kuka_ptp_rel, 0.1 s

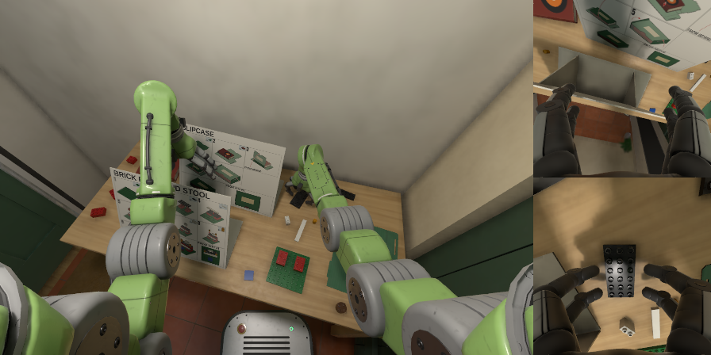R joints -6 28 20 31 152 93 -78, 596 -145 26, 0 0 -100, -56 -83 0, 58, tips 18 -37 138, 18 37 137, -18 36 137, -18 -37 137. L joints 5 -8 88 35 67 -156 152, 518 235 302, 0 0 -100, -1 -100 0, 126, tips 18 74 147, 18 -74 147, -18 -74 147, -18 74 147. Torso joints 826. Base. Head 0 55. Camera 105 0 863, 57 0 -82, 0 -100 0

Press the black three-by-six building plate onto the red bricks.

R: PTP_REL {A1 -0.05, A2 1.34, A3 -1.62, A4 -0.94, A5 0.63, A6 -1.57, A7 0.68}
R: GRIP(57.9)
